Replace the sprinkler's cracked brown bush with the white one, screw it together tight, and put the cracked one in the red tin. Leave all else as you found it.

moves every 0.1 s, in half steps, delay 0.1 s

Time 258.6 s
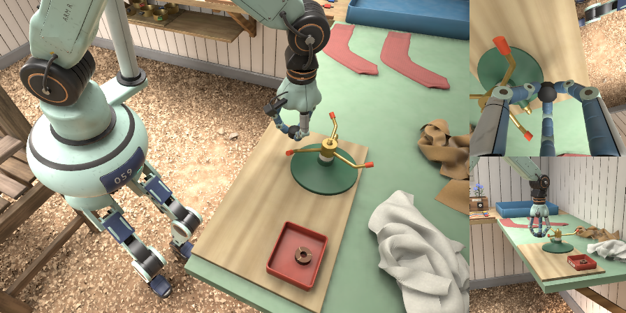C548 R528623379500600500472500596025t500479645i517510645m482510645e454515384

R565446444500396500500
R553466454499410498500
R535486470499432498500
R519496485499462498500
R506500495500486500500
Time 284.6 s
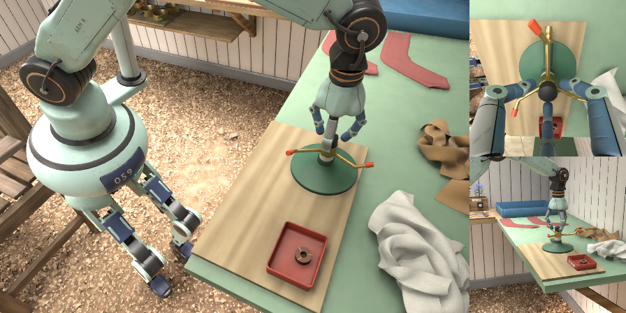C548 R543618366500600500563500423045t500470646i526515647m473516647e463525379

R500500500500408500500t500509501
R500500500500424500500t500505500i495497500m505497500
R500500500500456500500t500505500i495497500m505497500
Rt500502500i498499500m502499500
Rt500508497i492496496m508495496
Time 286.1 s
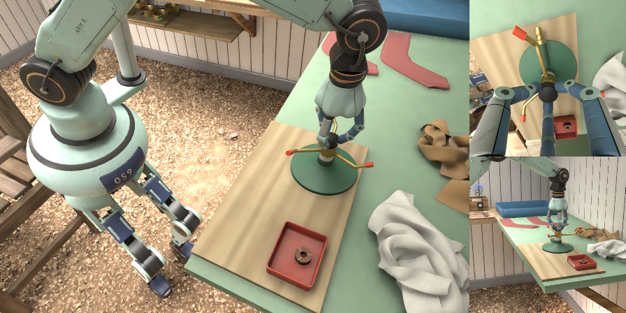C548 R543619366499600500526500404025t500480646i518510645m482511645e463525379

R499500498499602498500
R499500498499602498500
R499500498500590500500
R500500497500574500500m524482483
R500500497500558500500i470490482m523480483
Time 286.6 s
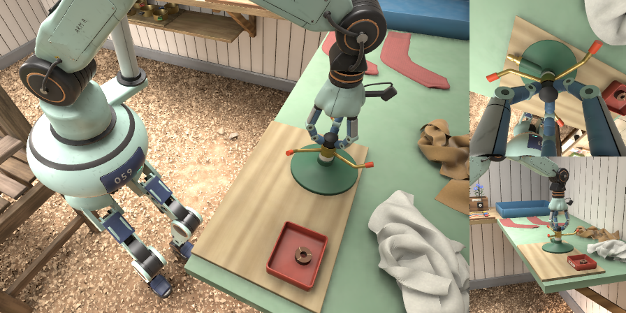C548 R543619366500600500442500419025t500481646i521506645m485514645e463525379

R499500498500548500500i469493483m522478483
R499500498500538500500i468495483m521477483
R499500498500530500500m520476483
Ri467496482m519475483
R499500498500506500500
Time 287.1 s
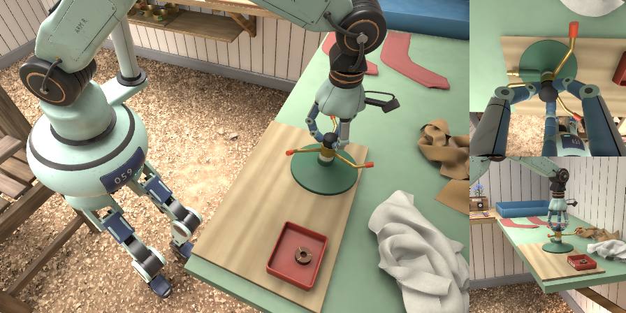C548 R543619366500600500416500445025t500481645i521505645m486515645e463525379

Ri466497482m518473483
hold
Rt501518492i473494487m517480487
R499498498500498500500t500506498i491499497m506493497
R499496498500494500500t500499500i501500500m500501500
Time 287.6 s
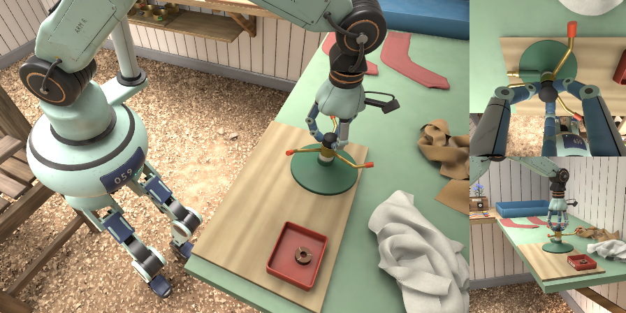C548 R543619366500600500416500445025t500480646i521506645m486514645e463525379

R499494498500494500500t500497500i503501500m498502500
R499490498500494500500t500501499i500500499m501500499
R500476500t500500499i501500499m499501499
R500460500t500492499i507505500m491503500
R496446501t500477500i517514502m478509501
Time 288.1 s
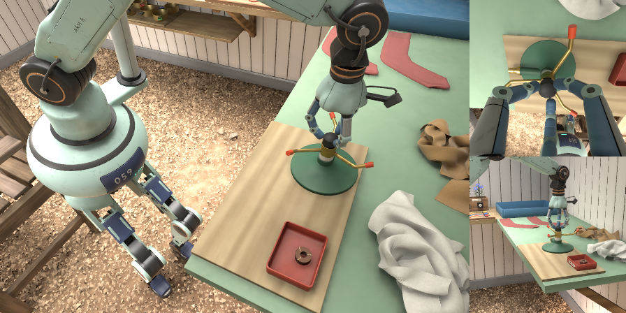C548 R543615366500600500419500441030t500477646i523506645m484516645e462524379

R490440503t500468501i526520502m469513502
R468438507t500464501i531523501m465516501
R441440513t500463500i533522500m465517500
R421434516t500477500i524515499m475513499
R415436518t500487500
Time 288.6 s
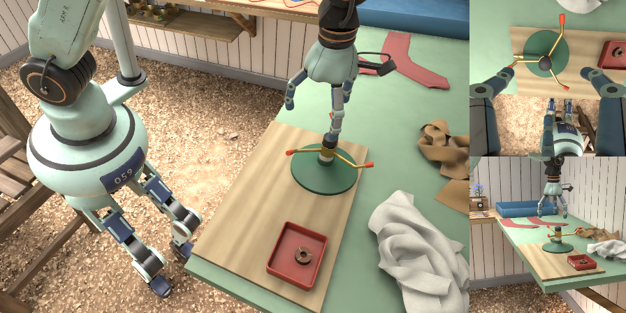C548 R534598368501600500419501442130t500427648i563536648m438537648e453515381

R412438518t500494499i504503499
R415442518t500497499
R430454514
R452468510
R478486504500500503500
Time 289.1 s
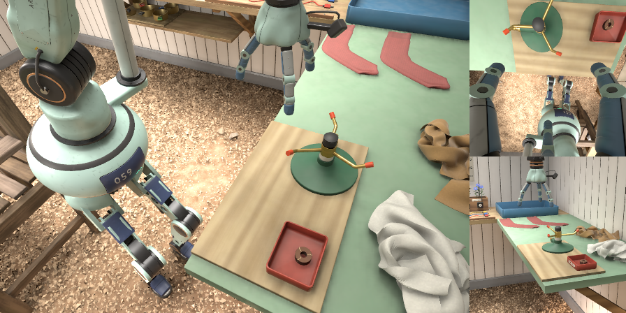C548 R513583372501600500419501441142t500418646i571541647m429541647e430500384

R493496501
R500500500
hold
hold
hold
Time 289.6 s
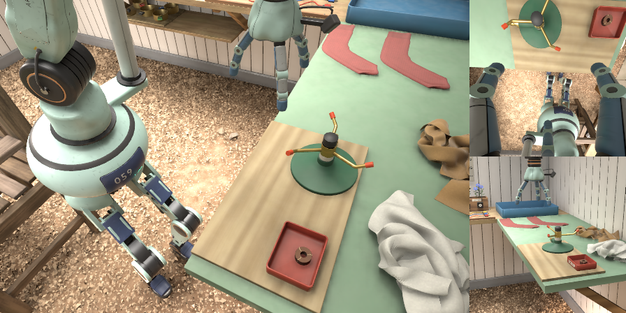C548 R511582372500600500419500441142t500418646i571541647m429541647e427499385

hold
hold
hold
hold
hold
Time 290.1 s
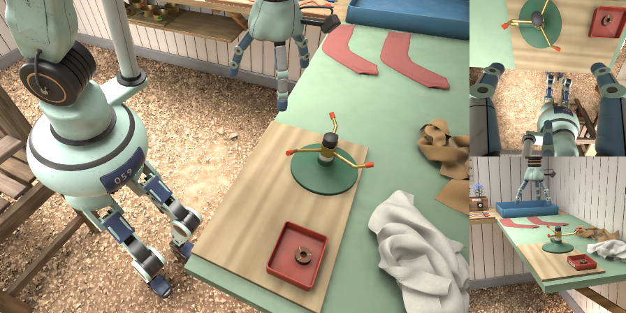C548 R512582372500600500419500441142t500418646i571541647m429541647e427499385

done
